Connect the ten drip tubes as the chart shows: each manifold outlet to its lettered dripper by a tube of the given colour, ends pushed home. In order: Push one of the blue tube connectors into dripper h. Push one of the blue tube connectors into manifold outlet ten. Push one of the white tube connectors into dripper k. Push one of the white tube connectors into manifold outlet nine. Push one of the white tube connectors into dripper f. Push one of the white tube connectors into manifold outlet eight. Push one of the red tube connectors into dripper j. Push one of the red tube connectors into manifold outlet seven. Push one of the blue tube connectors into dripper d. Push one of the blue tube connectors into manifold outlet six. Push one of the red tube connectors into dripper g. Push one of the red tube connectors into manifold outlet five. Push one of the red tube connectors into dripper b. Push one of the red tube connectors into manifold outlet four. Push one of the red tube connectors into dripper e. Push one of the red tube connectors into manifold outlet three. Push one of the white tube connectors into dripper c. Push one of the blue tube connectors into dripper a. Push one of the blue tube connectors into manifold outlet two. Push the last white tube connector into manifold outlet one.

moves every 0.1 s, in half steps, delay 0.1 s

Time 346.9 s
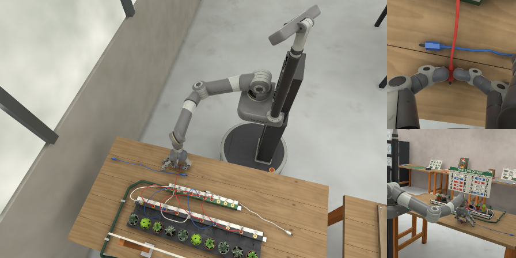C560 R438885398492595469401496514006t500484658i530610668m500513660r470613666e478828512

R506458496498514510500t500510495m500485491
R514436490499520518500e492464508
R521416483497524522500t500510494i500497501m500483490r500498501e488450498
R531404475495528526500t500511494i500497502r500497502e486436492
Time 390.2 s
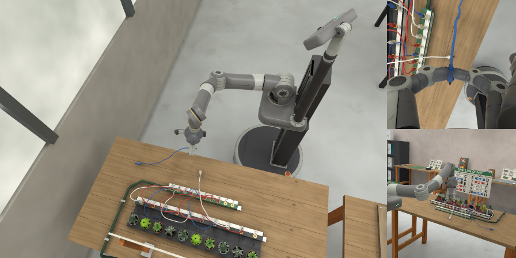C560 R466819403482597481503519598006t500484658i530608669m500513660r470609669e506793501

R578414507496492508500e515438529
R586420501498490508500t500512493i500498501m500482489r500497502e517434519
R592424497500490510500i500498501m500481488e521426515
R594424497502488512500e524420507
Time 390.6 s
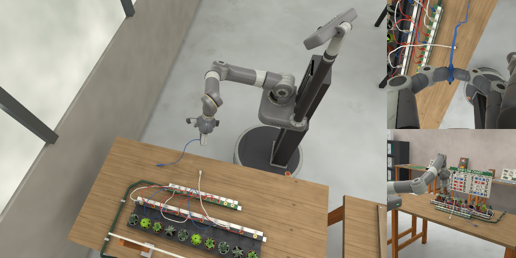C560 R485798404475594476494523597005t500484658i530605671m500513660r470605671e510775509

R596424497504488512500t500513492i500498501m500480487r500497501e528416499
R596428495506488512500i500497502m500479487e532416493
R598434493506486512500t500514491i500497502m500478486r500497501e534418489
R602450486506486512500e533424481
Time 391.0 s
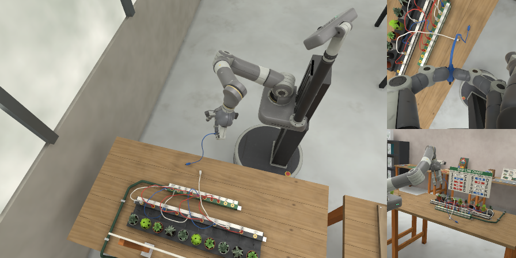C560 R505782404467592477484518597005t500484658i530602673m500513660r470602673e517757509

R605466478506488512500t500515491i500497501m500477485r500498501e533430471
R609486468508488512500e533436459
R611500462508488514500t500515490i500497501m500476484r500497502e532440449
R611508462506488514500e536440443
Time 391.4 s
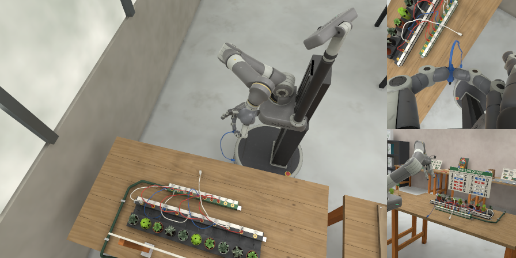C560 R526777400461589478474512596005t500484658i530599674m500513660r470600673e522746504

R611510462506488512500t500516489i500498501m500474482r500497502e540442439
R599510467506488510500e542448439
R583510471506490508500i500497501r500498501e540458447
R559506480504494506500e531472459
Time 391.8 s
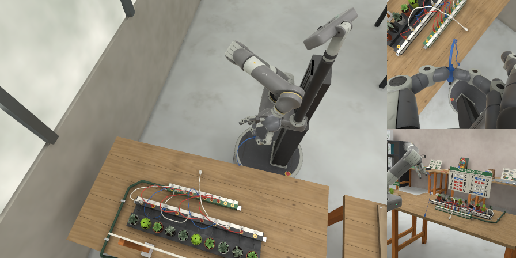C560 R549779392453586480465503594005t500484658i530597675m500512660r470597675e532733490

R538504487502496504500
R518502493
hold
hold
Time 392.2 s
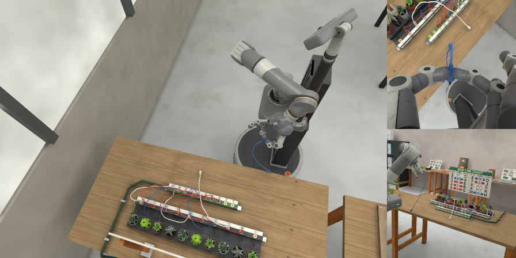C560 R559780389450584480463500593005t500484658i530595676m500512660r470596676e537728484

hold
hold
hold
hold
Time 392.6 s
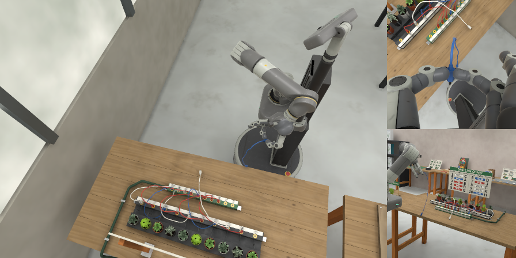C560 R559780389451585480462500593005t500484658i530595676m500512660r470596676e537728484

R500512494498500502500
R499528484498500506500
R497548472496500510500e495508466
R497566464494498514500e492514452
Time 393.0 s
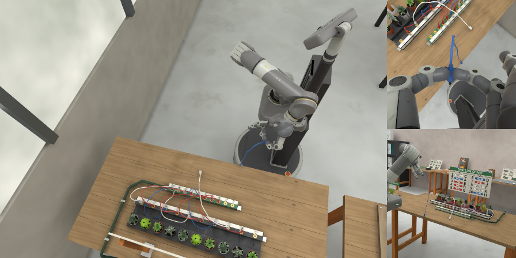C560 R558783387449584479463500593005t500484658i530595676m500512660r470596676e537728482

R496586454493498516500e496516438
R496598446491500518500e499518424
R496600442489498520500e501524416
R494596438489494520500e499532414
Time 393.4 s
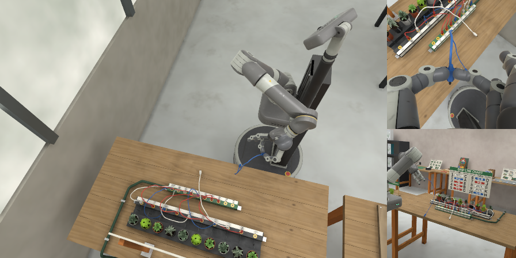C560 R557800377439576476463500593005t500484658i530595676m500512660r470596676e537731468

R492588432487490518500e493546416
R491578422483484517500e483560425
R489570412481478517500e474574433
R487562406479476517500e468588441
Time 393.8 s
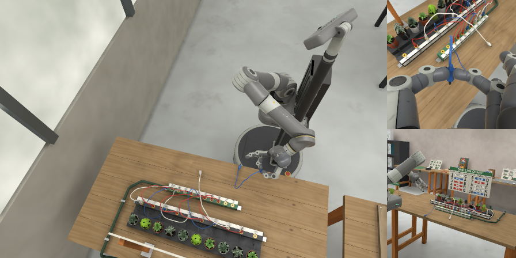C560 R555821359431562463455503589005t500484658i530595676m500512660r470596676e535745445

R487558404477474517500e468594449
R487558402477474517500e472594453
R487558402479480519500e488590446
R487558400481486523500e506588438
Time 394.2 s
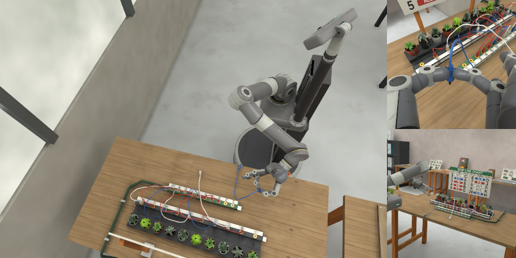C560 R552833339431548445441509581005t500484658i530595676m500512660r470596676e531759436

R488558398483492525500e526582429
R488558398487500524500e541584423
R488556398489504526500e557590418
R489558400489506526500
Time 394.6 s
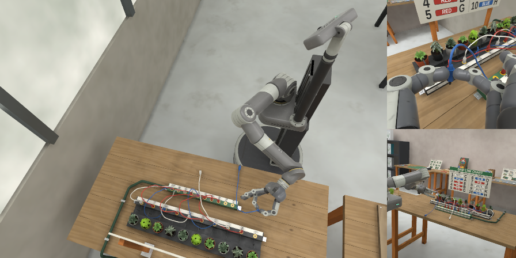C560 R550845317427529437436507577005t500484658i530595676m500512660r470596676e537778420

R489556412489508524500
R491554426491506520500
R494552448494504514500
R495548468496502510500
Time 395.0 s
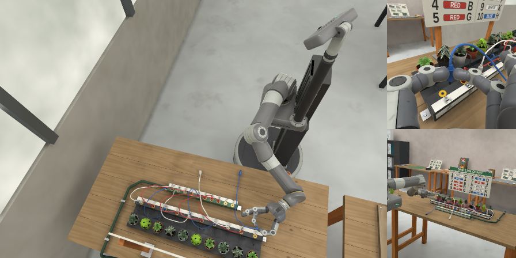C560 R547858295419509441441501581005t500484658i530595676m500512660r470596676e556800403

R495542484
R498534496
R498524502
R498516502
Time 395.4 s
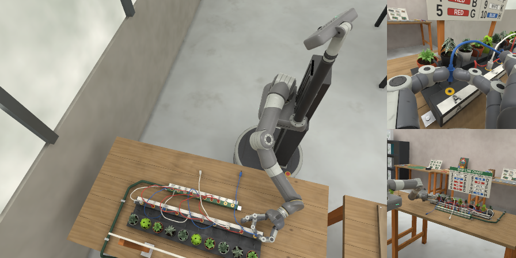C560 R547867292419506442442500581005t500484658i530595676m500512660r470596676e560807402

R500508500
hold
hold
hold
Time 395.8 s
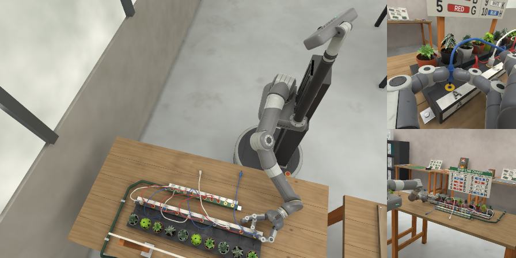C560 R546868292419506442441500581005t500484658i530595676m500512660r470596676e560807402

hold
R500502502
R498506502
R498510500
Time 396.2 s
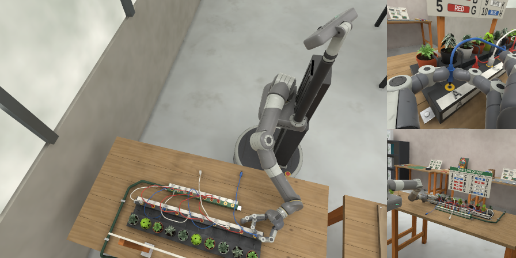C560 R546869292419506442441500581005t500484658i530595676m500512660r470596676e560807402

R500510500
R502512500
R500512500
hold
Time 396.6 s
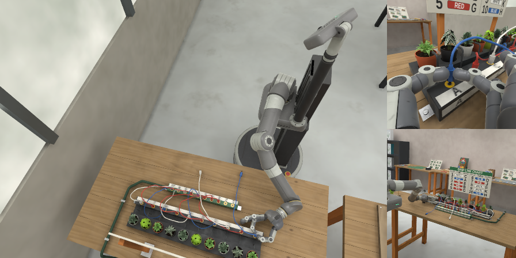C560 R546871292419506442442500581005t500484658i530595676m500512660r470596676e561809401

R500504502
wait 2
R500506502
R500510502
R500514502
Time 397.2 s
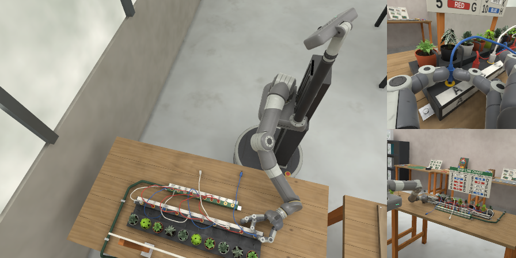C560 R546872292419506442442500581005t500484658i530595676m500512660r470596676e561810401

R500516502
R500518502
R500522502
R500526502
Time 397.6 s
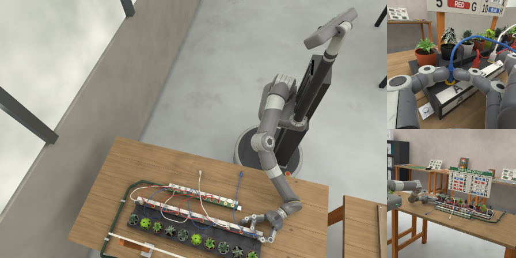C560 R546872292419505442442500581005t500484658i530595676m500512660r470596676e562811401

R500528502
R498526502
R498522502
hold
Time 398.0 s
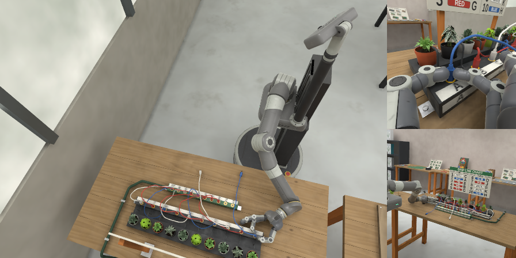C560 R546874292419505441441500581005t500484658i530595676m500512660r470596676e563812401

hold
R498510502t500509495m500486492
R498500502t500501500m500499500
R498498502t500498500m500501500
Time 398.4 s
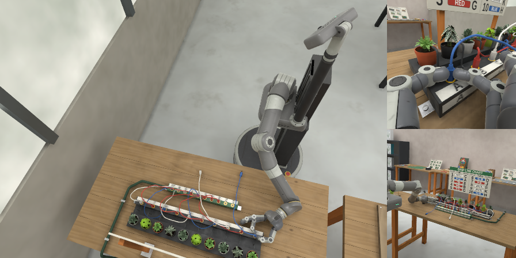C560 R546874292419506441441500581005t500484658i530595676m500512660r470596676e562811401

R498498500t500497500m500503500
Rt500496500m500504500
Rt500492500i500509496m500508500r500508496
Ri500516492r500517491
